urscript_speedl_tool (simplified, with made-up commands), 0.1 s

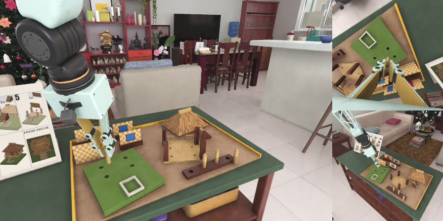R -187 329 485, 7 95 31, -98 1 18, 11. Base. Camera 435, 0 39 92, 100 1 0

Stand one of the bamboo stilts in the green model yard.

speedl(in_tool([0.007, 0.067, 0.029, -0.01, 0.00, -0.04]), a=5)
rq_move(255)
set_base([0.000, 0.000, 0.00])
